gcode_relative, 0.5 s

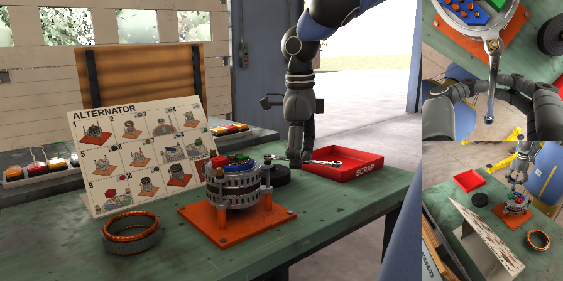R 449 -16 959, 4 -4 -100, 63 -77 6, 8, tips 0 -17 158, 15 14 159, -15 13 160. Base. Camera -76 459 1207, 87 -42 -26, -45 -89 -6

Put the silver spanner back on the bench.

G91 G1 X-6.8 Y-3.5 Z0.1 A0.1 B0.2 C-2.4 S0.0
M100 (index) 0.0 0.6 1.2
